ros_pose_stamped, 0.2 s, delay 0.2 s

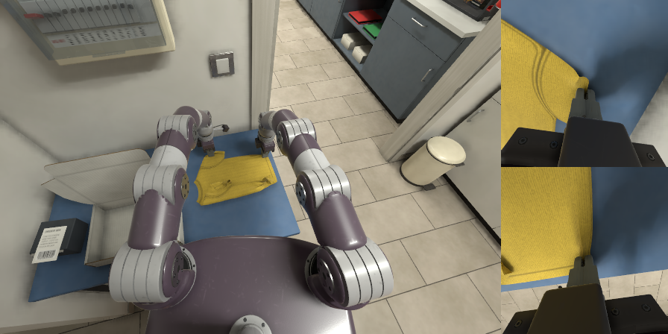R 590 -65 15, 1 1 -100, 96 26 1, 4. L 595 186 14, 0 0 -100, 97 25 0, 4. Base. Head 0 58. Camera 11 1 829, 53 0 -85, 0 -100 0
right_pose: {position: {x: 0.5898, y: -0.0653, z: 0.0147}, orientation: {x: 0.606, y: 0.795, z: 0.005, w: 0.001}}
right_gripper: {position: 0.0035}
left_pose: {position: {x: 0.5953, y: 0.1860, z: 0.0145}, orientation: {x: -0.611, y: -0.791, z: -0.001, w: 0.000}}
left_gripper: {position: 0.0037}
base: {forward: 0.0000, left: 0.0000, turn_left: 0.000}
head: {pan: 0.000, tilt: 1.012}

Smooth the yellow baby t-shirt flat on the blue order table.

right_pose: {position: {x: 0.5869, y: -0.0660, z: 0.0155}, orientation: {x: 0.606, y: 0.795, z: 0.022, w: 0.015}}
right_gripper: {position: 0.0000}
left_pose: {position: {x: 0.5854, y: 0.1838, z: 0.0288}, orientation: {x: -0.611, y: -0.791, z: -0.006, w: -0.007}}
left_gripper: {position: 0.0061}
base: {forward: 0.0000, left: 0.0000, turn_left: -0.001}
